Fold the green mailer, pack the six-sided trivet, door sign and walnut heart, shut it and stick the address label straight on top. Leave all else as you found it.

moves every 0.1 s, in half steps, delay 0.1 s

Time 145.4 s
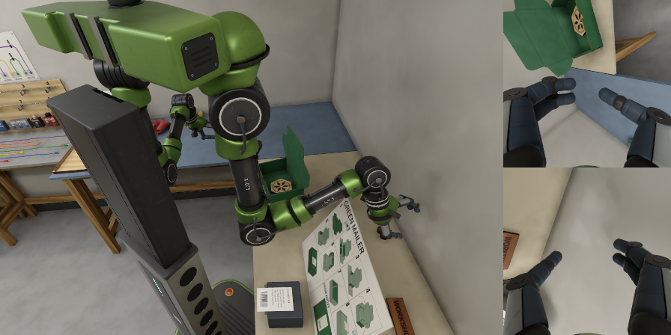C540 R599683388573567512553434553076t500453646i512546647m488546647e487663381 L441685534573568505434569529030t500524630i512477630m488477630e399663445

R509540402525538508500
R506542402525536508500
R505546403525536508500
R502550406526536510500
R500558409525536511500
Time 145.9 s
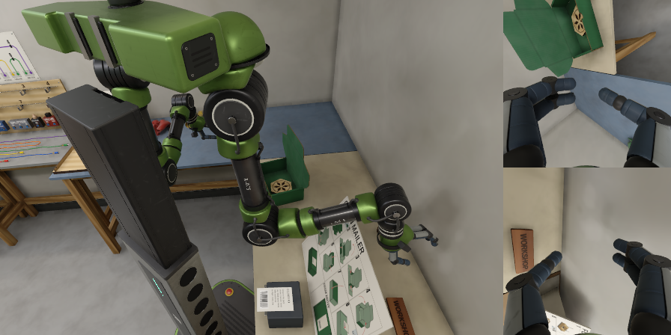C540 R601692368571570505567430525076t500453646i512546647m488546647e491663380 L441685534573568505434569529030t500524630i512477630m488477630e399663445

R499570414525534514500
R499580422523532520500
R499598443519526527500
R502608464511518533500
R501612487505508539500
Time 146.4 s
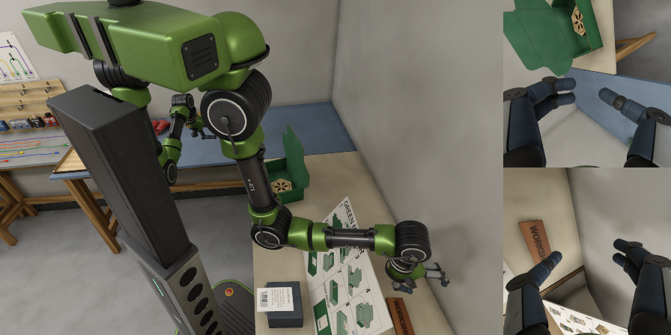C540 R602707351563578502578437496076t500453646i512546647m488546647e499662376 L441685534573568505434569529030t500524630i512477630m488477630e399663445

R498604499500502540500
R496572502498498530500
R496538502498498517500
hold
hold
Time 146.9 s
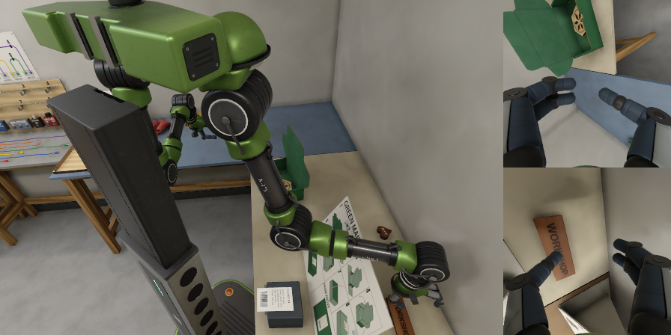C540 R602726350543590501590457493076t500453646i512546647m488546647e511659373 L442685534573568505434569529030t500524630i512477630m488477630e399663445

hold
hold
hold
hold
R496498502
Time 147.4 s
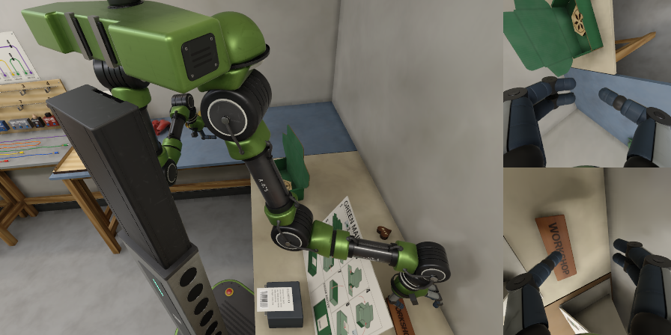C540 R601727350542591501590458493076t500453646i512546647m488546647e512659373 L441685534573568505434569529030t500524630i512477630m488477630e399663445

hold
hold
hold
hold
R504516498499500513500
